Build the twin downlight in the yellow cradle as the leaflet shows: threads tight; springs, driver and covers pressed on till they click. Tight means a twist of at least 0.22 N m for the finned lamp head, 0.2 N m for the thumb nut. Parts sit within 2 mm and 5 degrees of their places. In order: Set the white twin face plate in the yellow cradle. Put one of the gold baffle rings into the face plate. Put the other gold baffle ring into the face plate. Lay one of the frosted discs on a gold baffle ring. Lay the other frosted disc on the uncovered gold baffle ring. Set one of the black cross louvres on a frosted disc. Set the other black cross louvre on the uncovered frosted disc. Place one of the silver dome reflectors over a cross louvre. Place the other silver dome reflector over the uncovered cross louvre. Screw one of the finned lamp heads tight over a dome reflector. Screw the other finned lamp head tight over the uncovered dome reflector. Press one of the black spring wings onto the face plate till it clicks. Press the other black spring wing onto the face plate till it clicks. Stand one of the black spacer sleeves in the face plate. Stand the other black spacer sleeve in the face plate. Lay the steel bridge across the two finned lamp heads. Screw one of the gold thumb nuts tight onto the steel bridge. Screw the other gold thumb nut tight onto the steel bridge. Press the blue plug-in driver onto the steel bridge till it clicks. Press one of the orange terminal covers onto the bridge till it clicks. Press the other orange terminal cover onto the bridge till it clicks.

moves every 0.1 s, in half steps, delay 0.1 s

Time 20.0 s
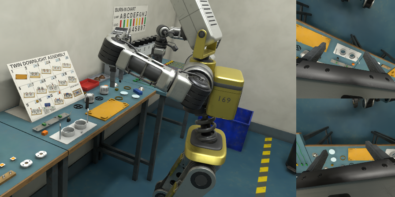C522 R524615626500600500478500403110e595566639 L474613549500600500478500402110e474559477

hold
B501500497
B504500488
B508500477
B512500465
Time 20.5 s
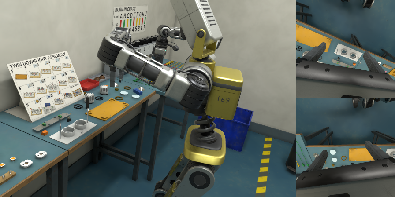C522 R526615628500600500475500403110e596566639 L474613552500600500475500403110e473559479

R501500502 L499500503 B516499455
L501500502 B519499446
B521499438
B523499431
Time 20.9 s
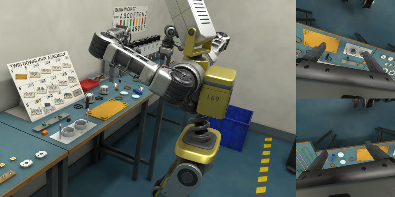C522 R536615635500600500461500408110e606565636 L474613567500600500462500408110e463559494

R502500499 B525498426
L501500502 B526498424
B526498423
B526498423
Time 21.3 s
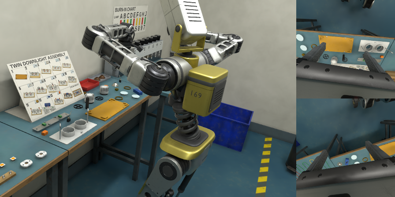C522 R551615642500600500444500417110e622565628 L477613588500600500444500417110e451559521

B525498425
B524498430
B522499436
B519499444
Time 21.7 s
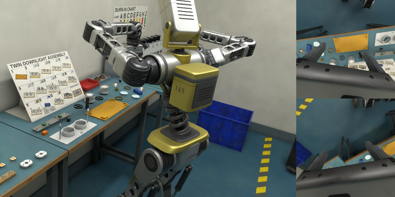C522 R572615647500600500425500434110e636565616 L487613613500600500425500433110e446559551

B516499452
R500500500 B513499462
B509500473
L497500499 B505500485
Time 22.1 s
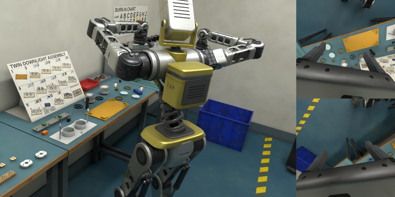C522 R584615647500600500417500444110e644565608 L495613625500600500417500444110e446559571

R497500499 L497500497 B502500497
B503500510
B508501524
B513501537
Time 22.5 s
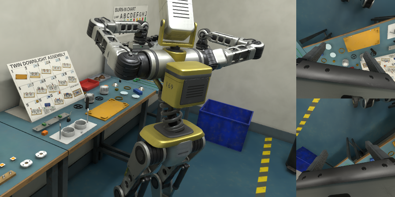C522 R583615648500600500417500444110e644566608 L494613626500600500417500444110e445559574

R496500501 B517501549
R496500501 L498500501 B520501559
L497500499 B522501567
B524501571
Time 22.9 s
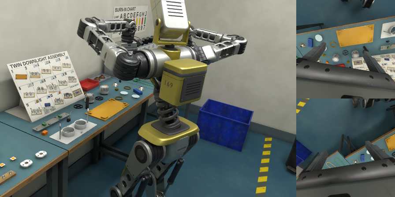C522 R559615660500600500427500432110e628566628 L475613624500600500427500431110e436559566

B524501573
B524502573
B523502569
B521501563
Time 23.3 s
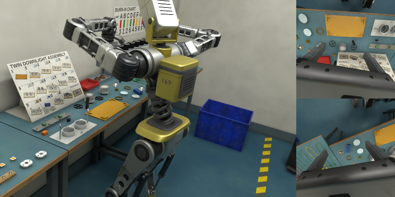C522 R524615670500600500444500417110e598566654 L450613616500600500444500417110e425559550

B518501554
B514501543
B510500530
L503498501 B505500517
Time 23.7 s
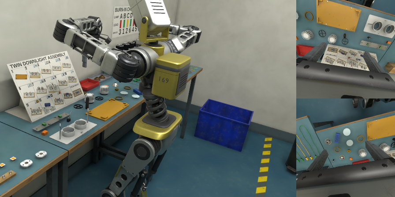C522 R499615672500600500457500410110e573566668 L434613607500600500457500410110e419559537

R504500500
hold
hold
hold
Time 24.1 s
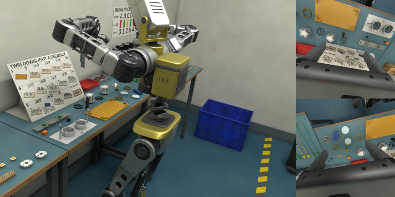C522 R497615671500600500459500409110e568566670 L433613606500600500459500409110e419559535

hold
hold
L499514477500500500460
L498530451500500500460
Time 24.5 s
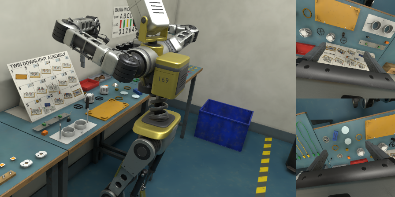C522 R497615672500600500459500409110e569566670 L433613605500600500459500409110e419559535

L495546427500502500460
L495556412500502500485
L496562403
L496562398
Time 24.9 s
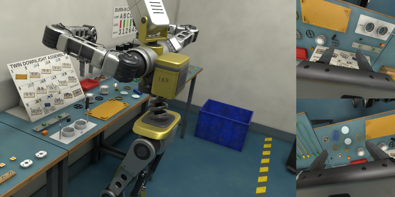C522 R497615672500600500459500409110e568566670 L432624589500600500458500409062e413563522

L496562396
L494564397e497524400
L494564397
L496562398498502501500
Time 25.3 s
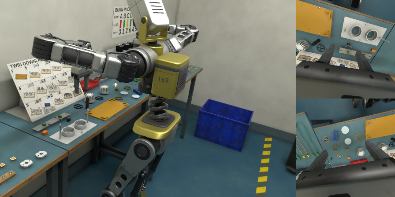C522 R497615672500600500459500409110e569566670 L431638566500600501458500409062e411569500

L496560403
L496556413499502498500
L498548441
L499538470
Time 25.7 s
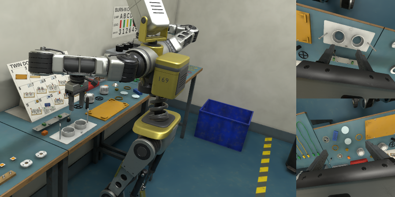C522 R497615672500600500459500409110e569566670 L430649548500600500457500410062e415576479

L498522490
hold
hold
hold
L498506505
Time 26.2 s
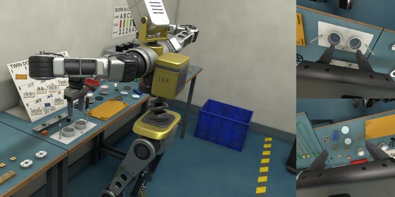C522 R497615672500600500459500409110e568566670 L430654544500600500457500410062e416579476

L497514508501500502500
L498524505
L498532501
L499542498
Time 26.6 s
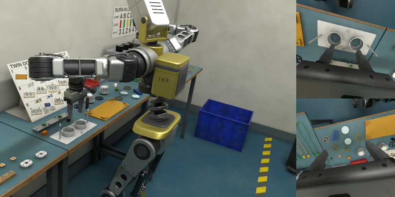C522 R497615672500600500459500409110e568566670 L429658545500600500457500410062e415581477

L500550500
L500554500e495520515
L500552500
L500542500
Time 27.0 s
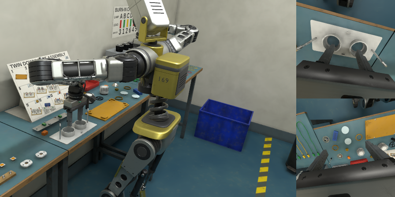C522 R497615672500600500459500409110e568566670 L429669545500600500457500410062e415585480

L500532500
L500522500
L500514500
L500506500
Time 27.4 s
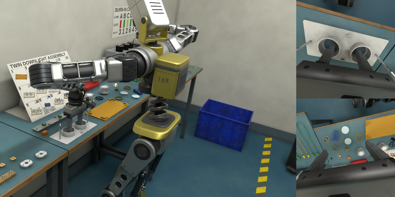C522 R497615672500600500459500409110e568566670 L429676545500600500457500410062e414589481

L500502500
hold
L500500500500500500460
L500500500500500500460
L500500500500500500460
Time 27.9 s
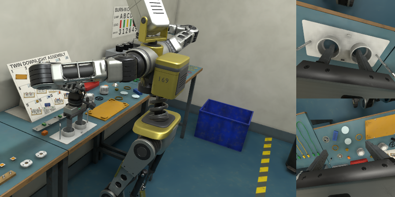C522 R497615672500600500459500409110e568566670 L429676545500600500457500410047e414590482

L500500500500500500462
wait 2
L501472502
L506446510
L518436540
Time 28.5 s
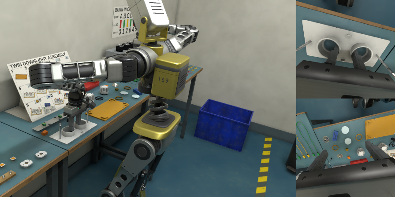C522 R496615672500600500459500409110e568566670 L429674545500600500457500410039e414589481

L532444569
L540466592
L545490605e483506627
L551502607
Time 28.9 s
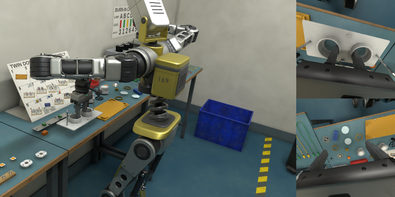C522 R497615672500600500459500409110e568566670 L435663558499600500457500410039e411586494

L551502607
L550500605
L549500608
L549502608
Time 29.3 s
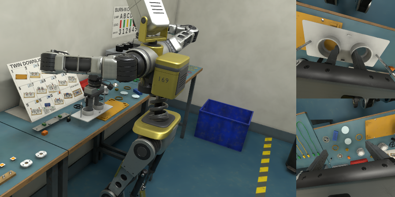C522 R497615672500600500459500409110e568566670 L446664582499600500457499410039e411589522

L548502606500500500500
L544500601
L540502590
L527508563
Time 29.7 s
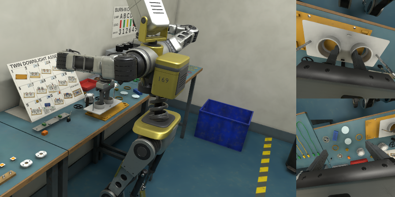C522 R497615672500600500459500409110e568566670 L457664605500600499457499410039e421592545

L516512535
L504510516
hold
hold
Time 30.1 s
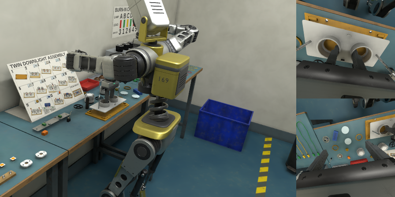C522 R497615672500600500459500409110e568566670 L461666614500600500457499410039e427595553

hold
hold
L500506500501500504500
L499514498500500506500
L499518498500500506500
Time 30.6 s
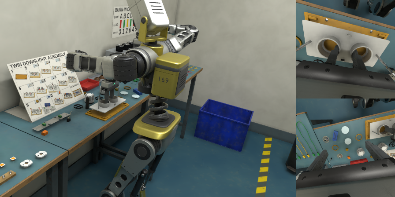C522 R497615672500600500459500409110e568566670 L461667614498600500457499410039e427595553

L498518501500500506500
L498516501
L500512500
L503504501
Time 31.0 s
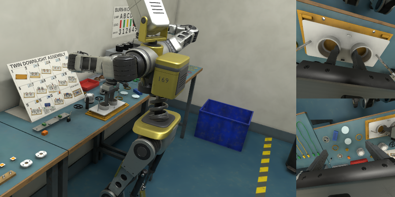C522 R497615672500600500459500409110e568566670 L461671614494600500457497410039e428596554

L503500503
L501500504502500499500
hold
L500500500504500499500
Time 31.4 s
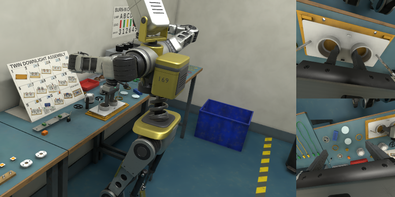C522 R497615672500600500459500409110e568566670 L461672614495600500457498410039e429597555

L500502500
L501502497
L503500497
hold
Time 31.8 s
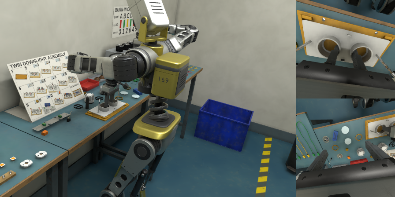C522 R497615672500600500459500409110e568566670 L461673614495600502457500410039e428597554

L501498497
L502500499499500498500
L500502500498500494500
L500502500497500493500
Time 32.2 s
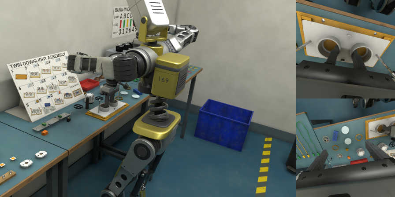C522 R497615672500600500459500409110e568566670 L461673614496600502457500410039e428597554

L500502500498500494500
L500504500
L500504500
L500504500
